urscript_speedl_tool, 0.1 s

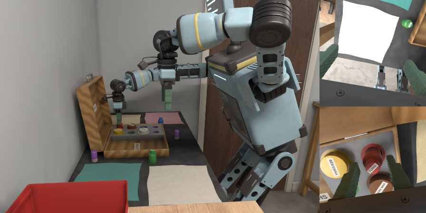R -234 453 1246, 0 100 0, -7 0 100, 46. L 23 211 778, 0 100 0, -7 0 100, 110. Base. Camera 1332, 0 28 96, 100 0 0

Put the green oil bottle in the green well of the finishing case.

speedl(in_tool([-0.043, -0.076, -0.127, 0.00, 0.00, 0.00]), a=5) # right
rq_move(149) # right
speedl(in_tool([0.000, 0.000, 0.000, 0.00, 0.00, 0.00]), a=5) # left
rq_move(0) # left
set_base([0.000, 0.000, 0.00])
